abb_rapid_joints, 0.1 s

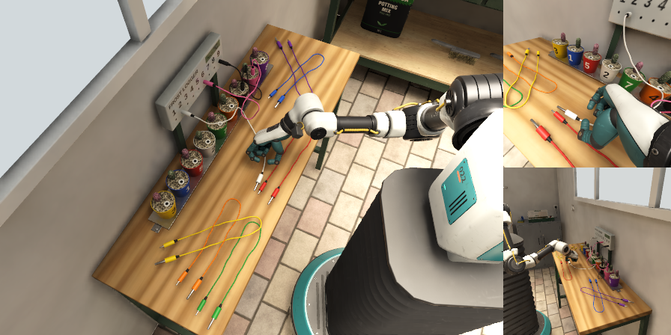R joints -9 30 114 38 -58 28, 427 -277 42, 7 44 -89, 99 -16 0, 11, tips 17 29 107, 18 65 108, 7 43 74, -10 40 66, -21 39 60. Torso joints 429. Base. Camera 421 337 1064, 4 -50 -86, -100 -6 -1
MoveAbsJ [-9.0,29.6,113.9,37.9,-57.7,28.2], vmax, fine, tool0;
g_MoveTo 10.5;
Set_thumb [17.2,28.9,106.7];
Set_index [17.6,65.5,107.6];
Set_middle [6.6,43.5,73.6];
Set_ring [-9.7,40.4,66.1];
Set_little [-21.4,39.3,59.6];
Set_torso [429.2];
Set_base [0.0,0.0,0.0];

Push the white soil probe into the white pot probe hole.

MoveAbsJ [-8.1,29.9,111.7,41.8,-57.3,23.4], vmax, fine, tool0;
g_MoveTo 10.7;
Set_thumb [16.5,28.6,106.5];
Set_index [17.7,65.3,107.5];
Set_middle [6.6,43.2,73.3];
Set_ring [-9.8,40.3,65.3];
Set_little [-21.3,39.3,59.0];
Set_base [0.1,-0.1,0.0];
